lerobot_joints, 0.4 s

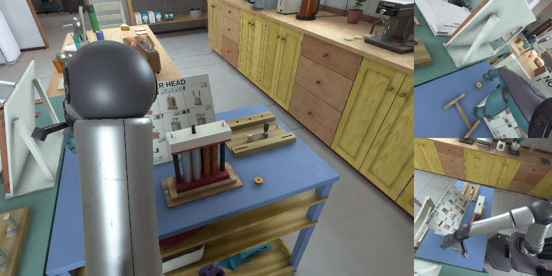R joints 20 31 33 93 -5 26 -20, 613 109 149, -1 0 -100, 88 48 0, 69, tips 15 6 124, 24 88 125, 7 91 125, -10 40 66, -21 39 60. Torso joints 606. Base. Camera -56 -79 645, 75 -25 -61, -33 -94 -3
{"j1.pos": 19.6, "j2.pos": 30.8, "j3.pos": 33.5, "j4.pos": 92.9, "j5.pos": -4.8, "j6.pos": 26.3, "j7.pos": -20.3, "grip.pos": 72, "thumb_x.pos": 15.2, "thumb_y.pos": 6.1, "thumb_z.pos": 124.1, "index_x.pos": 23.8, "index_y.pos": 88.4, "index_z.pos": 125.4, "middle_x.pos": 6.5, "middle_y.pos": 91.2, "middle_z.pos": 125.1, "ring_x.pos": -10.2, "ring_y.pos": 39.9, "ring_z.pos": 66.3, "little_x.pos": -21.4, "little_y.pos": 38.9, "little_z.pos": 59.8, "t1.pos": 605.6, "forward.pos": 0.0, "left.pos": 0.0, "turn_left.pos": 0.0}

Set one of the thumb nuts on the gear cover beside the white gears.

{"j1.pos": 15.8, "j2.pos": 51.1, "j3.pos": 34.4, "j4.pos": 74.1, "j5.pos": -9.3, "j6.pos": 28.7, "j7.pos": -30.7, "grip.pos": 46, "thumb_x.pos": 15.1, "thumb_y.pos": 17.9, "thumb_z.pos": 124.2, "index_x.pos": 23.8, "index_y.pos": 75.0, "index_z.pos": 125.4, "middle_x.pos": 6.5, "middle_y.pos": 78.1, "middle_z.pos": 125.2, "ring_x.pos": -10.2, "ring_y.pos": 39.9, "ring_z.pos": 67.1, "little_x.pos": -21.1, "little_y.pos": 38.9, "little_z.pos": 59.6, "t1.pos": 605.6, "forward.pos": 0.0, "left.pos": 0.0, "turn_left.pos": 0.0}
